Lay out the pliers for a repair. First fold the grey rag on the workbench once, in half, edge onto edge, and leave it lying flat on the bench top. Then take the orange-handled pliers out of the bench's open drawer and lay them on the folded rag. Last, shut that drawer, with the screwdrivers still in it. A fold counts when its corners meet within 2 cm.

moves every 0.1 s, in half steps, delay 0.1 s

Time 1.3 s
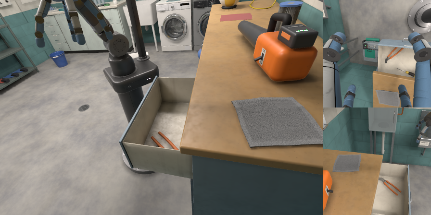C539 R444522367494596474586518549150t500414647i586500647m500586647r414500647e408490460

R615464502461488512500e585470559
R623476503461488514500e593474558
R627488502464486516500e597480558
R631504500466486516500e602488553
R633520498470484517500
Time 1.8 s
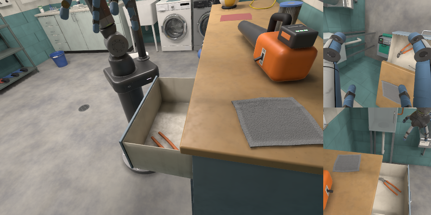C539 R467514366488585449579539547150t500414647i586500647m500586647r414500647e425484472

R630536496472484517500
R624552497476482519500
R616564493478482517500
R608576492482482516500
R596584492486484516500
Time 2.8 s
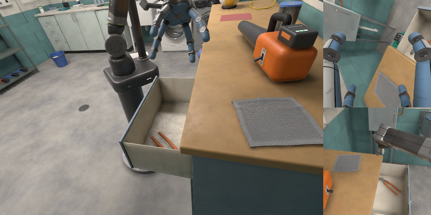C539 R509538362485565425556568548150t500414647i586500647m500586647r414500647e464490483

R525556493499494506500
R518540496498494504500
R510524497
R506512499
hold
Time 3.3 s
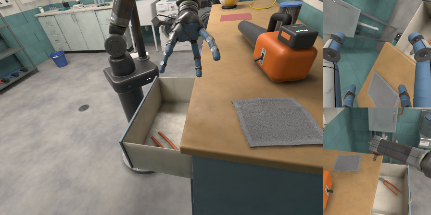C539 R514549361485563424551571549150t500414647i586500647m500586647r414500647e471493482

hold
hold
R519510492504486500500t500502500i499500500m500499500r501500500
R538518484508472497500t500507500i493500500m500493500r507500500e483492470
R556524476510462497500t500512500i488500500m500488500r512500500e473488453
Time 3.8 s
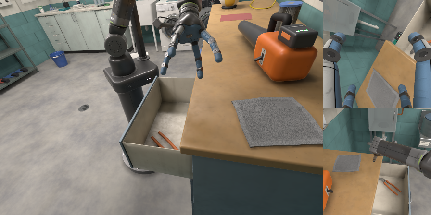C539 R516550360488564424549571551150t500416647i585500647m500585647r415500647e471494482

R563526473510456495500t500511500i489500500m500489500r511500500e467488441
R567526473510452495500t500509499i490500499m500490499r510500499e469492437
R567526473511450493500t500506500i489500500m500489500r511500500e471496433
R567528473511450493500t500504500i489500500m500489500r511500500e474502428
R567528471511452495500t500505500i488500500m500488500r512500500e473508420
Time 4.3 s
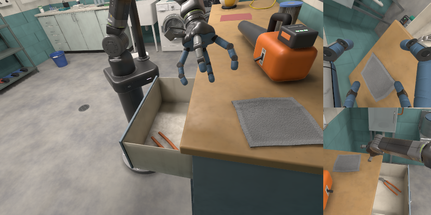C539 R529556355513569429532565569119t500431647i567500647m500567647r433500647e466492471

R563526473510456495500t500507500i489500500m500489500r511500500e471512417
R558524476510458495500t500508500i489500500m500489500r511500500e468516413
R554522476509460493500t500509500i488500500m500488500r512500500e464520409
R556522476509460493500t500509500i488500500m500488500r512500500e463530403
R559524473509458493500t500509500i495500500m500495500r505500500e464542393
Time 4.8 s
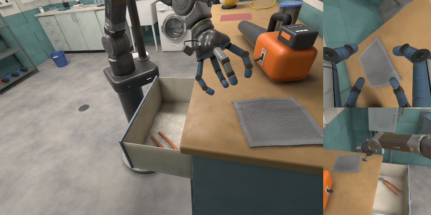C539 R542562350535573441511559580091t500442647i550500647m500550647r450500647e461495454

R563526473511454493500t500508500i495500500m500495500r505500500e468558387
R565530471511452493500t500511500e475574384
R565532471511452493500t500507499i486500497m500486497r514500497e481590381
R565536471511452493500t500501500i499500500m500499500r501500500e491610384
R561540471511452493500t500503500i498500500m500498500r502500500e504626393
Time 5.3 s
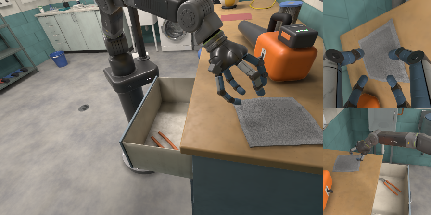C539 R556568345553575461486553584066t500456646i538500646m500538646r462500646e455507432

R557544472511452493500t500502500i505500501m500505501r495500501e522640407
R546550475509456493500t500502500e535638430
R532552480510462495500m500503500e543626453
R517538486506476495500
R509522493i501500500r499500500
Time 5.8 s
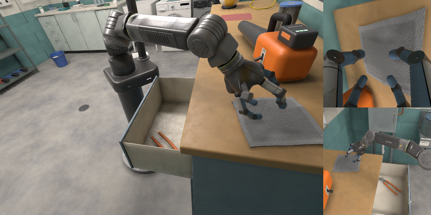C539 R566577341565575485463548580069t500457646i542500647m500542646r458500647e459533415

R504508498
hold
hold
hold
R500504500
R500508500
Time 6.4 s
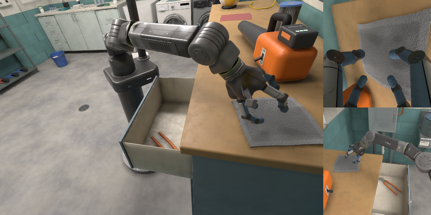C539 R567579340566574488461548579070t500457647i543500647m500543646r457500647e462538413

R500512500
R500514500
R500514500
R498516500
R500516500
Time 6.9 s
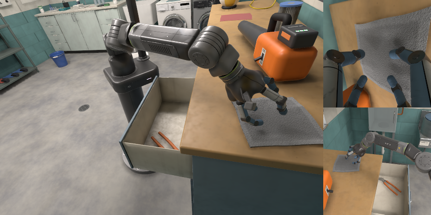C539 R567581340566574488461548579070t500457647i543500647m500543646r457500647e461539413

R500516500e495514494
R500516500
R500516500
R500514500
R500516500
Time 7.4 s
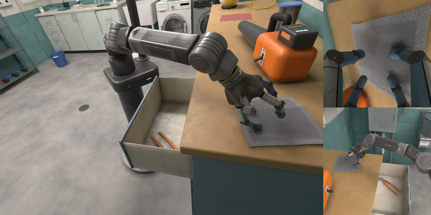C539 R567585341566574488461548579070t500457647i543500646m500543646r457500647e460540412

R500516500
R500500500
Ri502501501m502502501
hold
Ri502501501
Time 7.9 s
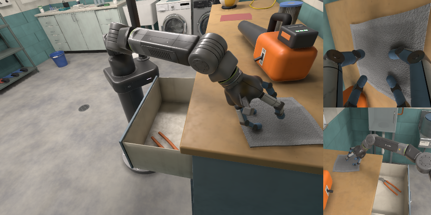C539 R567585340566574488461548579069t500457647i542499646m499542646r457500647e460540412

Ri502501500m502502501
Rm502503501
R498500502
R489502511
R476502523
R460502537500504500500
R449502550500508500500i502502500m502504500
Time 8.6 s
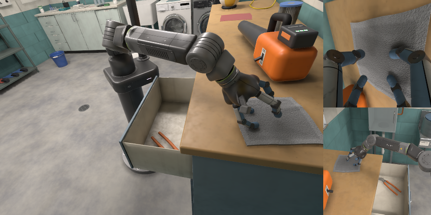C539 R565585342566574487461548579069t500457647i543500646m500542647r457500647e456538411

R438502559500510500500i502502501
R434504563502512500500
R431504566502512500500
R431504568502512502500
R431502568500512502500m501504501
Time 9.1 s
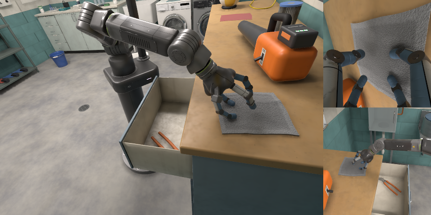C539 R553585354565574482467548582069t500457647i543500647m501542646r457500647e439523414

R431502568500512502500
R433502568502512500500
R433504566502510500500i501501500
R436504561502508500500m500504500
R442502557
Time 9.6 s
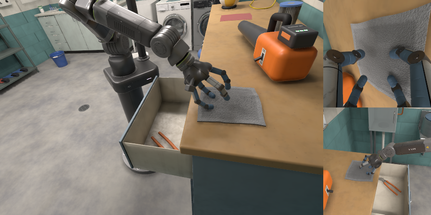C539 R539585367563574477474548584070t500457647i543500647m500543647r457500647e427509425

R453502547
R464502538i502501500
R479502524
hold
R496500504m502504501
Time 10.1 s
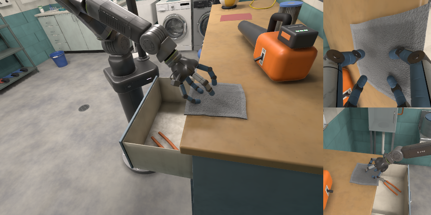C539 R531585375563574476476548585070t500457647i542500646m499543646r457500647e419502433

hold
hold
hold
R490486503497498494500t500505500i496500500m501496500r505500500
R477474509497496488500i495500500e444512502
R456474517494494483500t500505500m500495500r505500500e405528500
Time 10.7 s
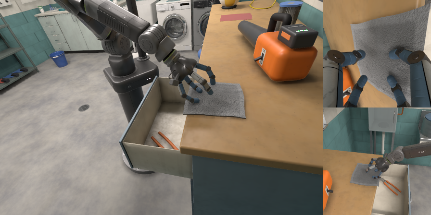C539 R529584376564574476476548584066t500459647i541500646m500542647r459500647e418502434

R438482523494492479500t500505500i495500500m500495500r505500500e377548499
R425492528491492475500t500504500i496500500m500495500r504500500e362562503
R421502529491492473500t500501500i499500500m500499500r501500500e362572511
R432522525491492473500t500507498i490500497m500490497r510500497e380580505
R452546517493492475500t500501500i499500500m500498500r501500500e409584492
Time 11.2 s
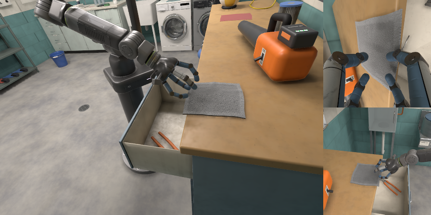C539 R517582381575562476480556580055t500465646i535500646m500536646r465500646e395510435

R481564510494492483500t500505499i494500499m500493499r507500499
R506568501497496490500t500498501i503500501m500502501r497500501
R530552495t500498501m500502501r497500501
R539530490i503500501
R531512491
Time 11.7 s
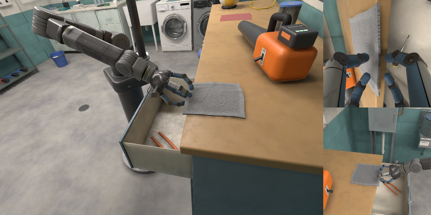C539 R516592382582553477483560578049t500467647i533500646m500533646r467500646e387522431

hold
hold
R504500500
hold
hold
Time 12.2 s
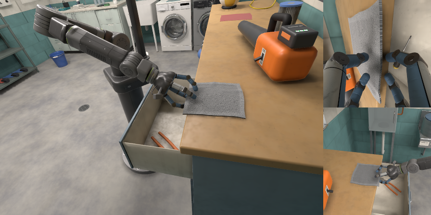C539 R518593381581553477483560578051t500466647i534500646m500534646r466500647e391520428

R504494500t500506500i495500500m500495500r505500500
R502488500t500512500i489500500m500489500r511500500
R502482500t500513500i488500500m500488500r512500500
R502478500t500513500i487499500m499486500r512500500
R504478500t500506500i485498499m498485499r512500500
R506480497t500506500i486497499m497485499r506500500
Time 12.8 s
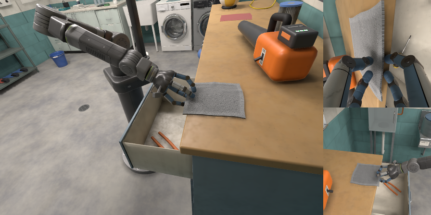C539 R518592382581554477482560578032t500480647i528503648m503528648r477500647e391520429

R508484497i490497498m497488498r506500500
R510486497t500502499i492497497m496491496r503500499
R510486497t500506497i485496494m496484493r509500496
Rt500501500i489496497m496488496r501500500
R510488499i489495497m495489497
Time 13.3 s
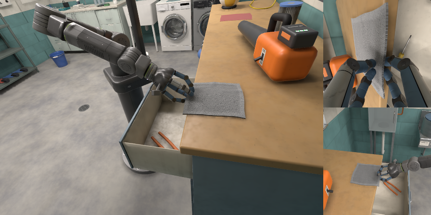C539 R517590382581555478482559579018t500487646i521504648m504521648r487500646e390519430

R510490499i490495497m495490497
Ri489494496m494489496
Ri488493496m493489496
Ri488493496m493489496
Ri488492495m492489496
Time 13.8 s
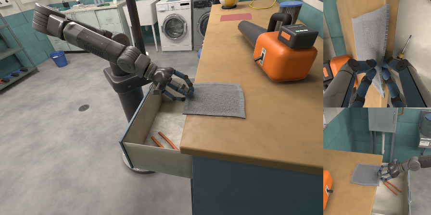C539 R517589382581555477482559579013t500487647i517504648m504517648r487500647e389519431

R514490498501498506500i487492495m497496498
R516490498504498516500i486491494m498498499
R520486498507498527500i486490494m498499499r502502499
R522484498510498535500i485490493
R526482495510498539500i484489493m499500500r502502499
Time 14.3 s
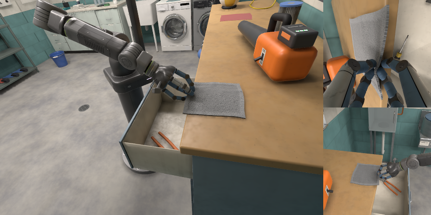C539 R517589381576561479477556580007t500487647i517506648m499511646r485499647e393516431

R526480495511498541500r502502499e585454501
R520486498511500543500i493493497m499500500e586460499
R514488498511500545500m499501500r503502499e584468499
R516488498511500545500i494495497e586478493
R516488496511500545500t500502499i495496497m499501500r503502499
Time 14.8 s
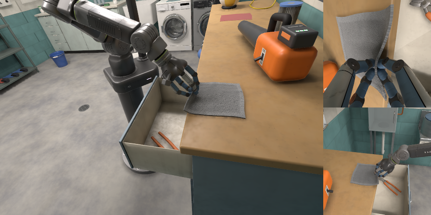C539 R521586381555582485463540583010t500485647i511499646m499512646r486500647e409507431

R516486496511500545500m499501500
R516488496513500545500i496496497
R518488496513500545500r502501499
R518490496511500545500t500503498
R518492496511500545500i497497497m498501500
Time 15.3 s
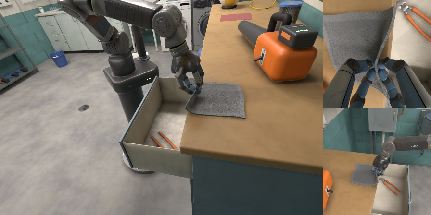C539 R523585380527596493453519586011t500485647i511499646m500513646r487501647e427507427

R518492496511500545500
R518492496511500545500r501500499
R518492496511500543500t500503499i498497498
R516494496508500537500i498498499
R512496499507500529500t500502499i499499499m499499499
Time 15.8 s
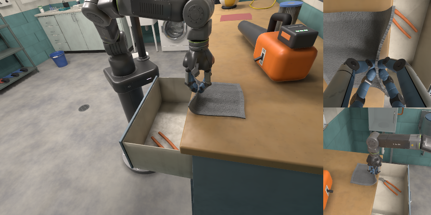C539 R526583379497600501450497587012t500486646i512499645m500514646r487501646e447514422

R508498499504500520500t500504498i496500498m500494497r506499497
Rt500506497i492500496m500489495r510499495
Rt500508496i489500495m500488494r512500494
Rm499489494
Rm498491495
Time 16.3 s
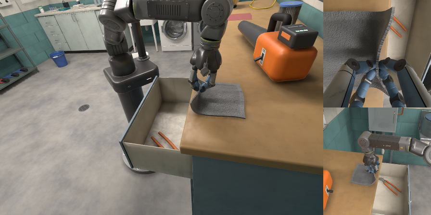C539 R527582379483599505451488586006t500488646i512501645m502511645r490498644e458520422

Rt500506497i491499496m497492496r507502496
Rt500505497i493499496m497494497r506502497
Rt500504498i494499497m497495498r505502498
R502500500r504502498
R514498498i495499498m497496499r504502499
R529494493t500503499r503502499
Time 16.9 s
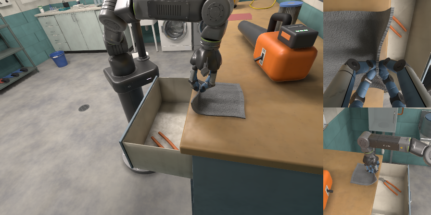C539 R527582379483598505451488586006t500488646i511501645m503510645r491498644e458520422

R547492489i496499498m497497499
R561494485500498498500t500502499i497499499r502502499
R567498485497498494500i498499499m498498499
R569502484497498488500t500501500i499499500m498499500r501502500
R569504484494498485500m498500500r500502500
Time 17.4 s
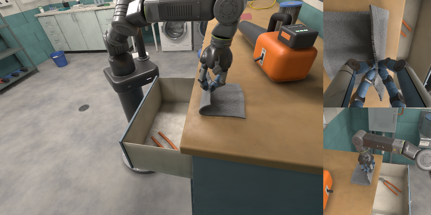C539 R536581377484599505451488586007t500488646i512501646m502511645r490498645e469527422

R569508484494498481500t500501500i500499500r500502500
R569512482494498479500i499499500
R567514483491498477500
R557516486492498479500i500499500m499499500r501501500
R543514489492500483500
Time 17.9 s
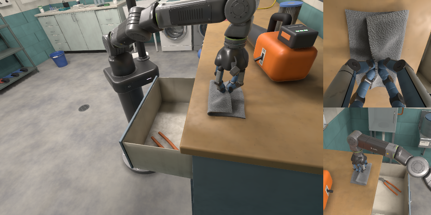C539 R550583373497600500449498586009t500487647i512501646m501512646r489499646e478534425

R528510495
hold
R506502499498500498500
hold
hold
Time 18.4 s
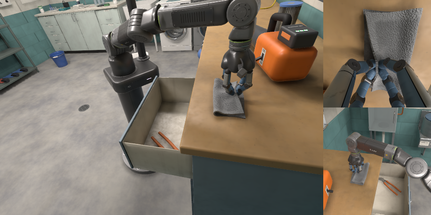C539 R556585372504600497449505586009t500487647i512501646m501512646r488499647e479535425

hold
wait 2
R506500497500500498500
R512502497498500496500
R516502496
R516502496496500496500
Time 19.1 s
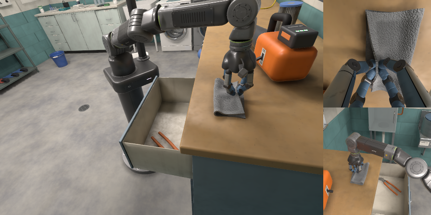C539 R557585371505600496449506586009t500487647i512501646m501512646r488499647e479535425

hold
hold
hold
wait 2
R502498500
R504494500498500498500t500495501i506499501m499505501r495501501
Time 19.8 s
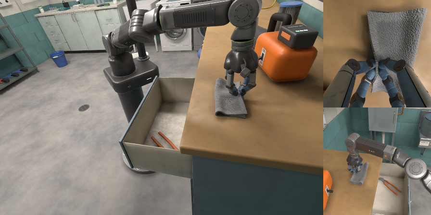C539 R559585371506600494449508585009t500487647i512501646m501512646r488499647e480536425

R506492499498500496500t500478502i522499503m499522502r478501502
R508490497t500467501i536499501m499536501r463501501
R508488497498500496500t500467498i534500499m500535499r465501499
R510488499496500496500i523500498r476500498
R508486499495500494500
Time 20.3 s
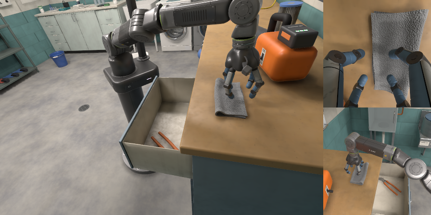C539 R560583371508599493449510585077t500452647i546500647m500546648r454500648e480535426

R508484499t500497500
R506482497498500496500
R504478500498500496500
R500472500
R496464500498500496500
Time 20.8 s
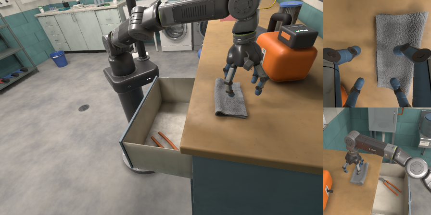C539 R562580370511599490449514585090t500447647i553500646m500553646r447500647e480534426

R490458503
R484454504
R486466504500500500500
hold
hold
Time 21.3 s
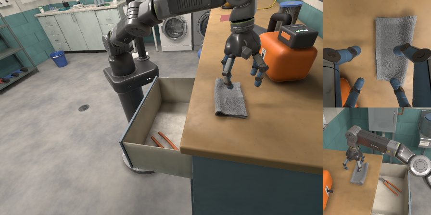C539 R560572371513599489450516585090t500447647i553500646m500553646r447500647e477530427

hold
R500498500
hold
R500500500
R484502500500504502500
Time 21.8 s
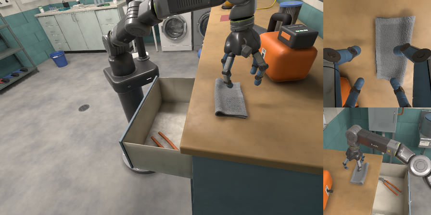C539 R559571371512599490449515585090t500447647i553500646m500553646r447500647e477529427

R452502499502514502500
R415502497504524504500
R383504499506532503500
R365506501509536505500
R355508502511540505500
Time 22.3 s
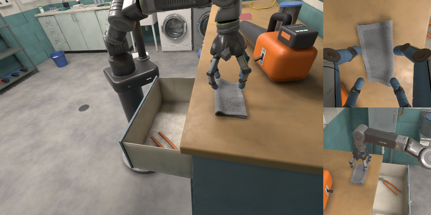C539 R546572371509599490461513591090t500447647i553500646m500553646r447500647e465522424

R351508500511542505500
R351508500511542505500
R351508500509542505500
R353512500509540507500
R357524497509540507500
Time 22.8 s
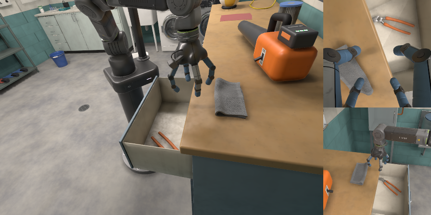C539 R516574371504600494488506599090t500447647i553500646m500553646r447500647e440508426

R367544496511540507500
R389574494509536505500
R417604495506528503500
R449624493504518502500
R473630495
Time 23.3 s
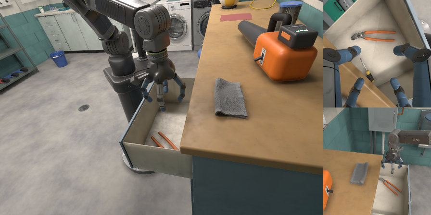C539 R493586370500600499513500599090t500447647i553500646m500553646r447500647e427503431

R487620495
R496600496
R500572496
R500540498
hold
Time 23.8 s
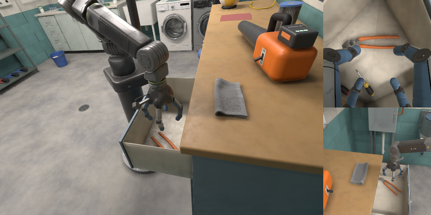C539 R490607369500600500515499599090t500447647i553500646m500553646r447500647e426509425

hold
hold
hold
R503522492t500498500i502500500m500502500r498500500
R506544485
R508568477
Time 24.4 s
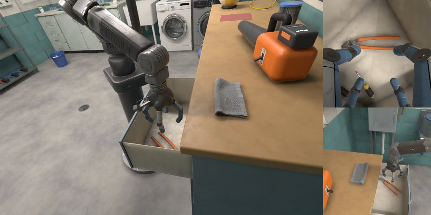C539 R491610369500600500515500599091t500446647i554500646m500554646r446500647e426510424

R511580475
R511588473
R511592475
R508594477
R506596481
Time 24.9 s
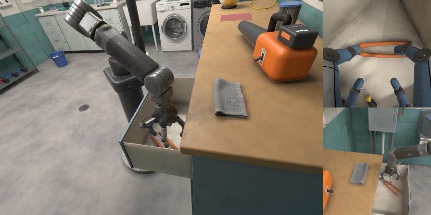C539 R493626364500600501515499599093t500445647i555500646m500555646r445500647e430520416

R504592485
R503588492
R502572496
R502556500
R500534500
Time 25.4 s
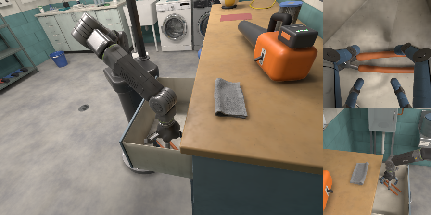C539 R493644361500600501515499599093t500445647i555500646m500555646r445500647e434530410

R500516500498500502500
hold
hold
R500500500
hold
Rt500505500i495500500m500495500r505500500
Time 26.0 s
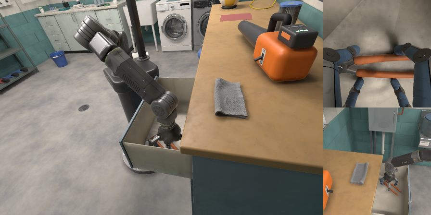C539 R493647361499600500515500599093t500445647i555500646m500555646r445500647e435532409

hold
Rt500505500i495500500m500495500r505500500
Rt500505500i499500500m500495500r505500500
Rt500505500i501500500m500495500r505500500
Rt500505500i501500500m500495500r505500500
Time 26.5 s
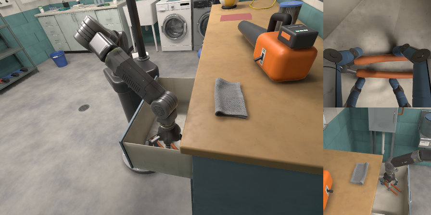C539 R493647361499600500515500599081t500452647i552500647m500549647r451500647e435532409

Rt500505500m500501500r505500500
Rt500500499m500501500r505500500
Rr505500500
Rt500501500i499500500m500499500r501500500
Rt500514498i482500498m500482497r517500496
Rt500525493i465500491m500465490r533500488
